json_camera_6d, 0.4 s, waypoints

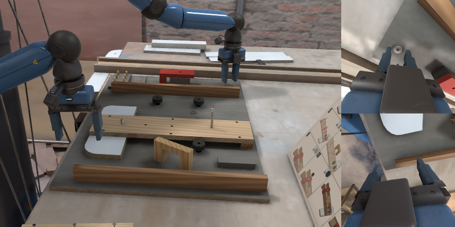R -228 51 954, 4 89 45, 100 -1 -8, 90. L 234 -139 1521, -2 89 45, -93 15 -32, 34. Base. Camera 1411, 2 -89 -46
{"right": {"position": [-0.228, 0.051, 0.954], "rotation": [0.063, -0.453, 0.889, 0.997, -0.009, -0.075], "gripper": 0.090}, "left": {"position": [0.234, -0.139, 1.521], "rotation": [0.355, 0.429, -0.831, -0.935, 0.148, -0.323], "gripper": 0.034}, "base": [0.000, 0.000, 0.000]}

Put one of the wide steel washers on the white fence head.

{"right": {"position": [-0.228, 0.051, 0.954], "rotation": [0.063, -0.453, 0.889, 0.997, -0.009, -0.075], "gripper": 0.090}, "left": {"position": [0.234, -0.122, 1.530], "rotation": [0.355, 0.439, -0.825, -0.935, 0.148, -0.323], "gripper": 0.034}, "base": [0.000, 0.000, 0.000]}
